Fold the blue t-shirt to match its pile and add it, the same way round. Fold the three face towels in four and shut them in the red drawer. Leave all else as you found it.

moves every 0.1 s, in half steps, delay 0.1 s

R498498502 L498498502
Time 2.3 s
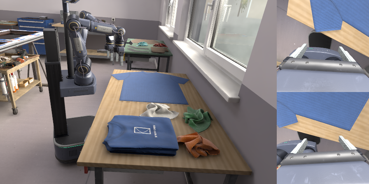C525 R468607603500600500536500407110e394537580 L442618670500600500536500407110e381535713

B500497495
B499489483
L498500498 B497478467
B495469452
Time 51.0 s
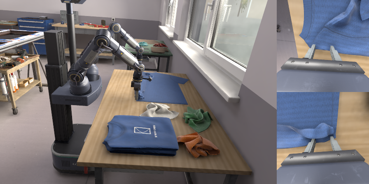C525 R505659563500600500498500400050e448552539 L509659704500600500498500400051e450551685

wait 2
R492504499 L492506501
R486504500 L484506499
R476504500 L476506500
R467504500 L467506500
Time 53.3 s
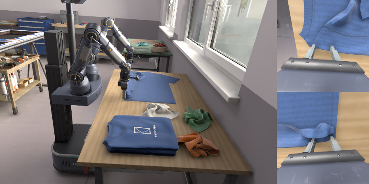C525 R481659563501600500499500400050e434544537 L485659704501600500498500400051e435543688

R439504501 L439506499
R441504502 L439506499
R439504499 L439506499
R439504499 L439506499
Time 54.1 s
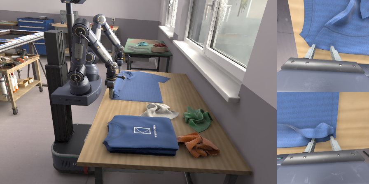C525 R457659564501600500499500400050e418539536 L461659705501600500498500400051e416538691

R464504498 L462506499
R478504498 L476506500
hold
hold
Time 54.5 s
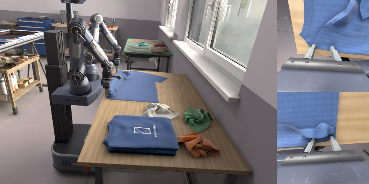C525 R452659564501600500499500400050e413538536 L456659705501600500498500400051e410538692

hold
hold
R496498499500500500497 L494494499
R494490499500500500495 L494480499
R496486499 L498470498
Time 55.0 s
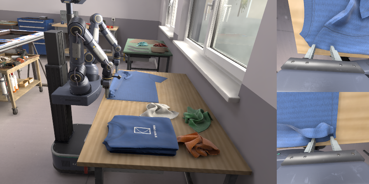C525 R451658564501600500499500400050e411538535 L455657705500600500498500400051e407538692

R498484498500500502490 L503466492500500500497
R501488496 L512472476
R501494496500500500497 L523480453500500500496
R503498496 L532488433
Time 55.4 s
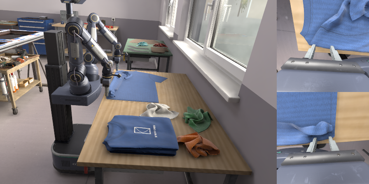C525 R451656563500600500499500400037e409538535 L457652701500600500498500400049e402538693

R505500495 L536492421
R505500495 L538500422
R507500495500500500497 L536508433
R509500496 L533516441
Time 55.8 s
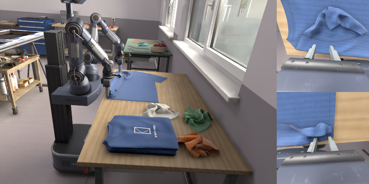C525 R453656562500600500499500400034e409538535 L465651685500600500498500400047e408537691

R513500496 L531520451498500500497e559498468
R519500497 L535518466e554500469
R523500498 L537512484
R526502501 L540508495
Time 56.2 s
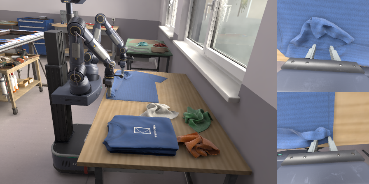C525 R456656562500600500499500400034e412538535 L473655675500600500498500400047e421537685

R528502501 L543506500
R526504501 L545506500
R524504500 L541506499
R524504500 L541506497
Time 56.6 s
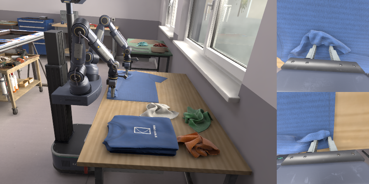C525 R462657562499600500499500400034e417539536 L482656675500600500498500400044e430539681

R524506500 L543506498
R522504500 L541504497
R522502500 L541502497
R524502500 L541502497
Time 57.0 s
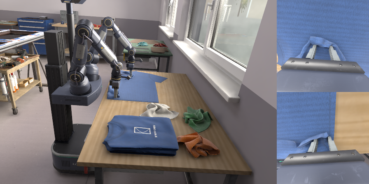C525 R468658561500600500499500400034e422540536 L492658674500600499498499400044e437542679

R524502500 L541502497
R527500499 L543502498
R531498499 L545498500500500498500
R539486499 L544484502501500494500
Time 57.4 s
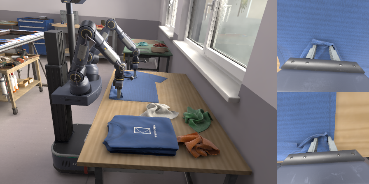C525 R474658561500600500499500400034e427541536 L502658673500600500498500400044e444545677

R545468496 L546470504500500490500
R552452495 L550452507500500486500
R560440494500500498500 L552438507501500484497
R562440493499500494500 L554438506501500484500
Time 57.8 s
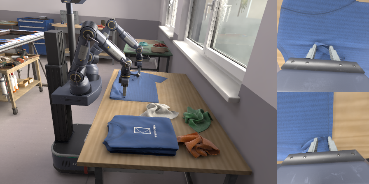C525 R487649560500600500499500400034e429542536 L514648674509600500498500400044e444545677

R564444493500500490503 L558444506499500482500
R568446494500500488500 L560446507499500482500
R570446494500500486505 L564444507500500480500
R572446493499500486500 L566444506500500480500
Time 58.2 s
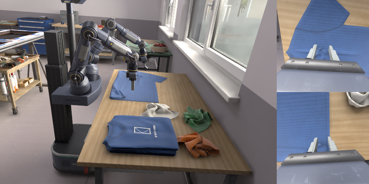C525 R500638559507600500499500400034e429542537 L526638675521598499498500400041e443545678

R570446492499500486505 L564446507501500482500
R560456494500500488500 L554454506500500486500
R541470497499500492500 L538468503500500488500
R521482498 L520482502
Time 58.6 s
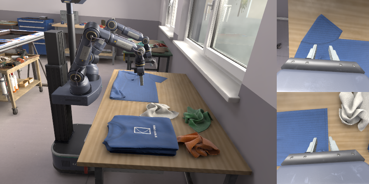C525 R514628557516599500499500400040e433543538 L539628676532595499498500400041e445546678

R504492499500500498500
hold
R498500500
hold
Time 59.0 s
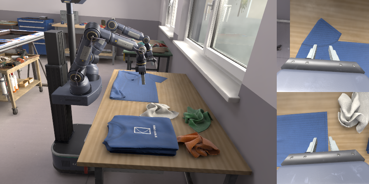C525 R516627557517599500499500400040e433544538 L540626677534594499498500400041e446546677

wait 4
R502500498500494500500 L502500500
R506500499498486502500 L506502501
R511502498497476504500e520514489 L510504502
R513502496497468504497 L512506502500500498500
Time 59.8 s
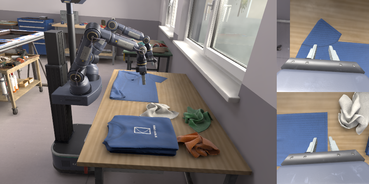C525 R517627557516599500506499400040e436545537 L541627677534594499498500400041e447547677

R515506495497466504500 L516508501
R515506497497466506500 L516508501
R515510497497466506500 L516510503
R515512497497466504500 L518512503500500498500
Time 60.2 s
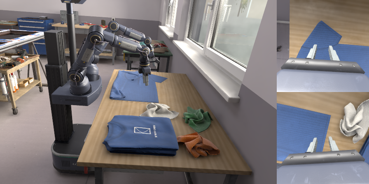C525 R520628556513599502528498404037e439548536 L545628677535594500498500400041e449548677

R515512497497466504500 L520514502
R515512497497466504500 L518514501
R515516497497466504500 L518514503498500498500
R515518497497466506497 L520516504
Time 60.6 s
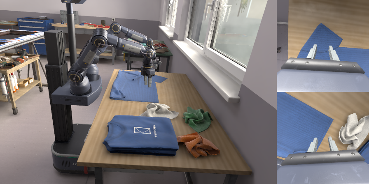C525 R524631555509600503552498415037e445552535 L549632677535594500498500400041e454551676

R515518497497466506500 L522518502
R516518499497466504496 L522518502
R516518499497466504500 L520518502500500498500
R515520497495466503500 L520518502
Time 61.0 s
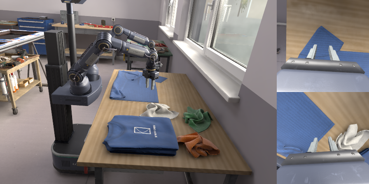C525 R528635554504600502573499431033e451557534 L554636678536593499498500400041e458556676

R515520495495466503500 L522520502500500498500
R515520497497466504500 L524522502
R516522499499466504500 L524522502
R516526499499466504500 L524522502
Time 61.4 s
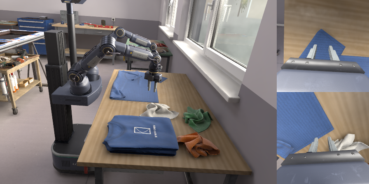C525 R531640553501600501588500453033e457562535 L559641678537593499498500400041e463560676

R517530497499466504500 L524526502
R514532499501468504497 L524530502
R516536499501466504500 L528532501
R516536499502466502500 L528532501
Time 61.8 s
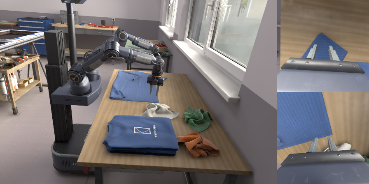C525 R535647553497600501597503477033e463569535 L565647678537593499498500400041e469567675

R513532498500472502500 L522528502
R508522499500482502500 L514518500
R504510501500490500500 L506508501
hold
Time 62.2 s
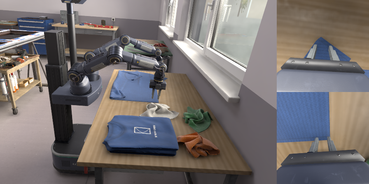C525 R539654553495600500600505497030e467575536 L570653678537593499498500400041e474574675

hold
hold
hold
R500502500 L498502500
R502506500 L500506500
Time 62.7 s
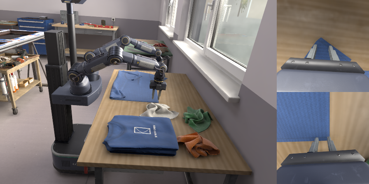C525 R539654553495600500600505499030e468575535 L571653679537593499498500400041e474575675

R504510499 L502512500
R506512499 L502514500
R508516499 L502516500
R506516499 L502516500
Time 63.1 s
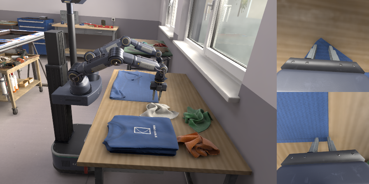C525 R540656553495600500600505499030e469577536 L571656679537593499498500400041e475576675

R505512497 L502512500
R502508498 L500506500
R500504500 L500502500
hold
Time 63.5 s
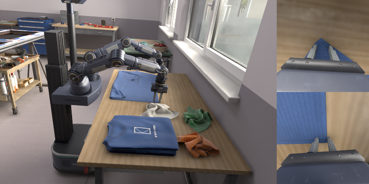C525 R542659552495600500600505498030e470580536 L572658679537593499498500400041e476578675

L498502500
hold
R498500500500500500495 L498502500500500500493
hold
R496500501500500500490 L498502500500500500490
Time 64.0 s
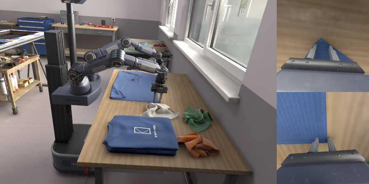C525 R542659552495600500600505499030e470580536 L572659679537593499498500400041e476578675

R494500501500500500490 L498502500500500500490
R492500501500500500497 L498502500500500500490
R492500501
R492500501500500500492 L496502499500500500496
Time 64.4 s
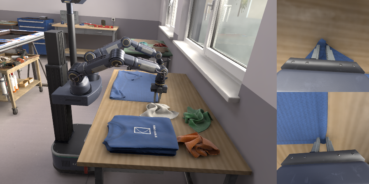C525 R541659552495600500600505499020e470579536 L572659679538593499498500400021e476578675

hold
R494502499500500500497 L498502500500500500493
R492502501
R492500501500500500497 L496502501500500500497
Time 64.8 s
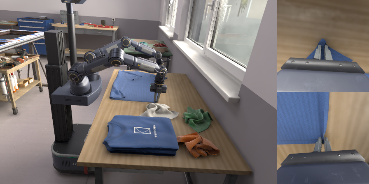C525 R540659552495600500600505499009e469578536 L572659678538593499498500400011e476578675

R494500501
R494502499
R494502499 L498502500500500502495
R492502501
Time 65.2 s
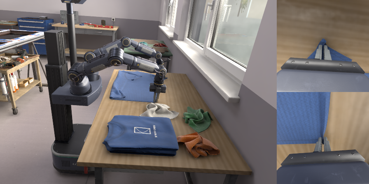C525 R539659552495600500600505499007e469577535 L572658679538593499498500400005e476578675

hold
hold
hold
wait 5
R498496500 L494488501
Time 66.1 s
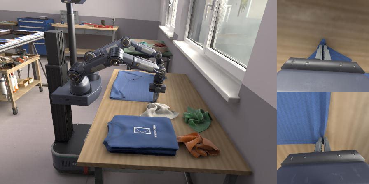C525 R538659552495600500600505499006e468577535 L572659678537593499498500400004e476579675

R496488499500500498500 L490472500500500498500
R494480499501500494500 L486452500
R492472501499500492500 L478440500500500498500
R490472500499500492500 L473438501500500498500
